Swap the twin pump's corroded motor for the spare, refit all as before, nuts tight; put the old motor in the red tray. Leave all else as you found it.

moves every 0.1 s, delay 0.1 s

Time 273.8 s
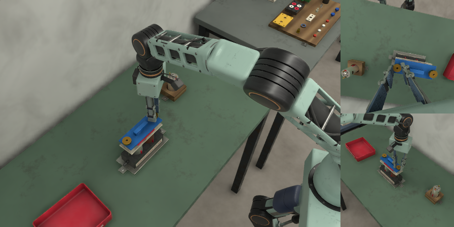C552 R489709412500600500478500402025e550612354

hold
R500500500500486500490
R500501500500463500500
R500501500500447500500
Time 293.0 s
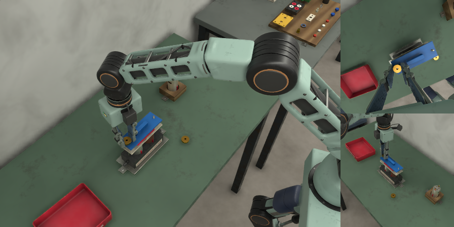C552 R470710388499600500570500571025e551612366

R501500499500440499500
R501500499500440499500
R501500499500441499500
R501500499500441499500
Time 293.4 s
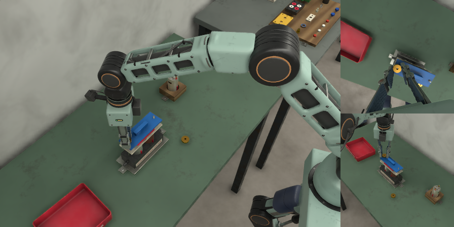C552 R470710388499600500489500599025e552613372

R501500499500441499500
R501500499500441499500
R501501499500441499500
R501501499500440500500
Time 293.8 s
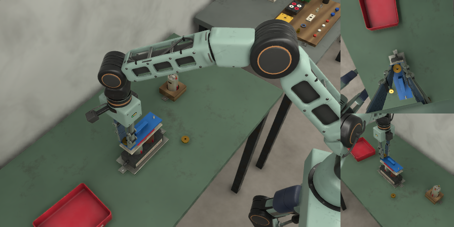C552 R470710388500600500416500554025e553614377

R501501499499441500500
R500501499499441499500
R500501499499440499500
R500501499499441499500
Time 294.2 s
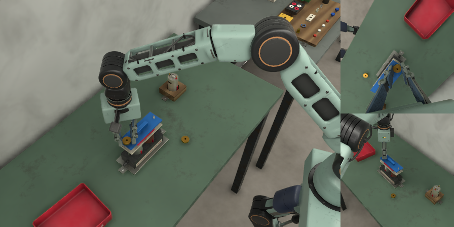C552 R470710388500600500406500467025e554615383

R500501499500445499500
R500501499500466500500
R500501499500488500500
hold
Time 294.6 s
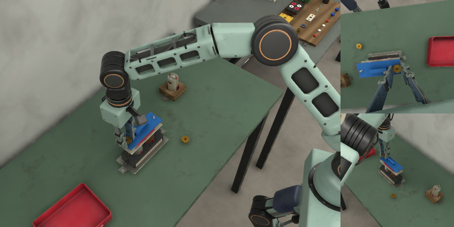C552 R470710388499600500452500412025e555617388

hold
R500501499500501499510
R500501499500501499508
hold
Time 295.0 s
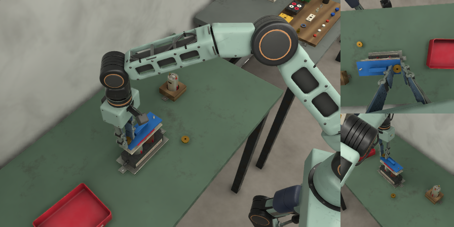C552 R470710388500600500454500411028e555618388

hold
R500500501500504500500
R500500500500525500500
R500500500500547500500
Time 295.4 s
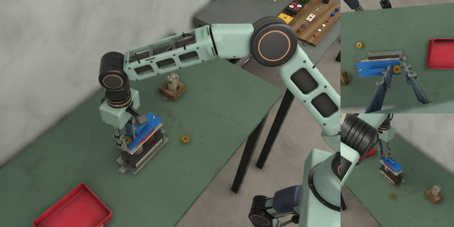C552 R470710388500600500452500412033e555618388

R500500500500557500500
R500500500500560500500
R500499500501559500500
R500499500501559500500
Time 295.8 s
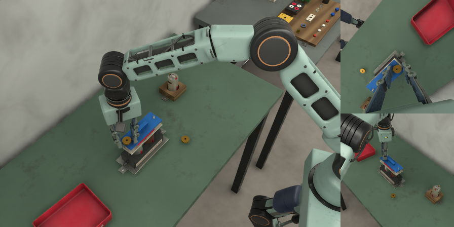C552 R470710388500600499404500473033e554615383

R500500500500559500500
R500500500500558500500
R500500500501559500500
R500500500501559500500
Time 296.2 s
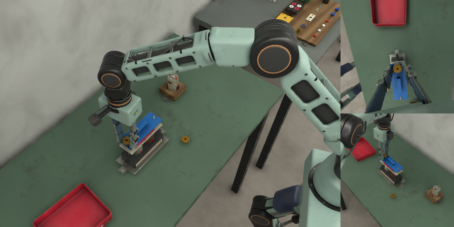C552 R470710388500600500419500558033e553614377

R500500500500559500500
R500500500500560500500
R500500500500558500500
R500500500500559500500
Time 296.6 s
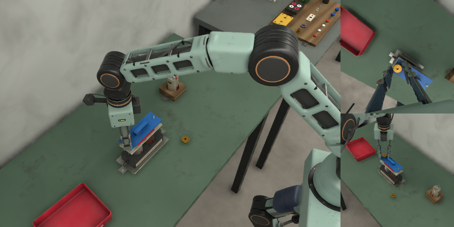C552 R470710388500600500495500600033e552613371

R500500500500560500500
R500500500501559500500
R500500500501559500500
R500500500500559500500
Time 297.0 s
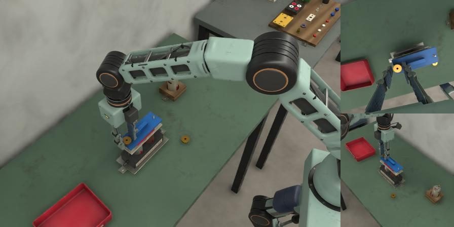C552 R470710388500600500575500567033e550613365

R500500501500559500500
R500500500500560500500
R500500500500559500500
R501500500501559500500
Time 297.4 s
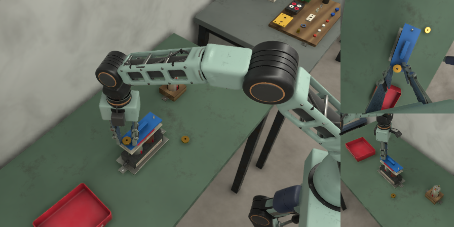C552 R470710388500600500599500483033e549614359

R500500500501559500500
R500500500500559500500
R500500500500559501500
R500500500500555500485
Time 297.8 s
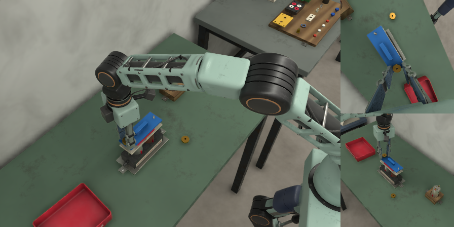C552 R470710388500600500548500412033e547615354

R500499500500534500500
R499500500501511500500
hold
hold
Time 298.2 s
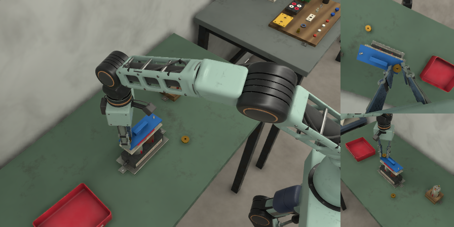C552 R470710388500600500497500400026e546616350

R500500500
R500500500500496500490
R500500500500475500500
R500500500500453500500
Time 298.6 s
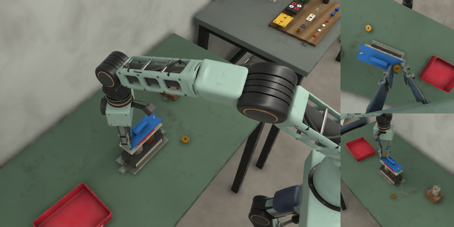C552 R470710388500600500500500400025e546616350

R500500500500443500500
R500500500500441500500
R500500500500442499500
R500500500500441499500
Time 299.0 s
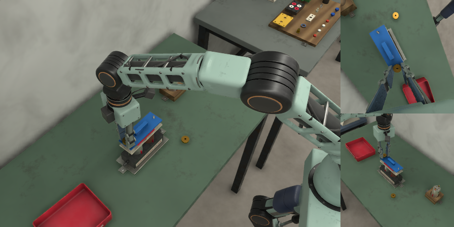C552 R470710388500600500571500430025e548614356

R500500500499441500500
R500500500499441499500
R500500499499441499500
R500500499499441499500
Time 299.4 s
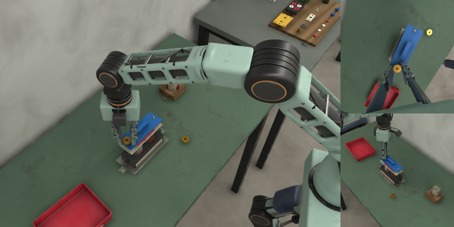C552 R470710388500600500599500512025e549613361

R500500499500441499500
R500501499500442499500
R500501499500441499500
R500501499500441499500
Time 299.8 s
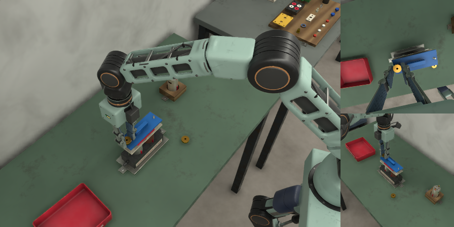C552 R470710388499600500553500585025e551612367

R500501499500440499500
R500501499500441499500
R500501499500441499500
R501501499500441500500
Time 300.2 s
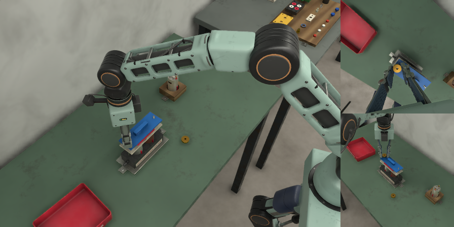C552 R470710388500600500467500594025e552613373

R501501499500441500500
R501501499500441500500
R500501499500441500500
R500501499499440500500
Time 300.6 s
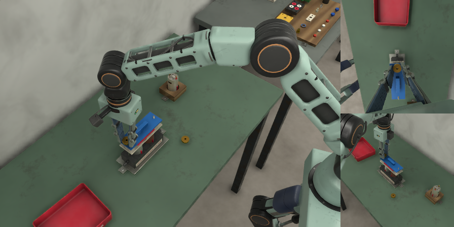C552 R470710388500600500406500533025e554614379

R500501499499441500500
R501501499499441500500
R501501499499442500500
R500501499500445499500
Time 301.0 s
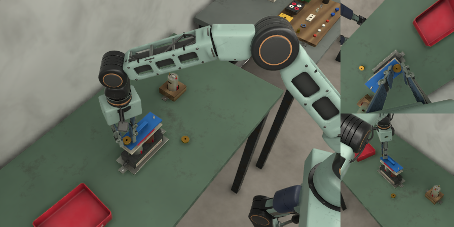C552 R470710388500600500415500447025e555616384

R500501499500466499500
hold
hold
R500501499500500500500
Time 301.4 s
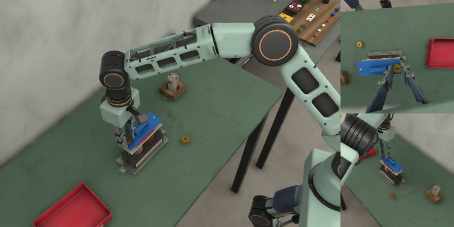C552 R470709388500600500454500411025e555617388

hold
hold
R500501499500501499510
R500501499500501499507
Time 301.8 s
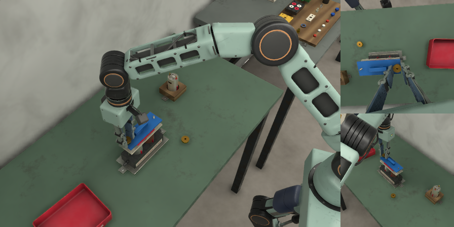C552 R470709388500600500454500411025e555617388

hold
hold
R501500500500504500500
R500500500500525500500
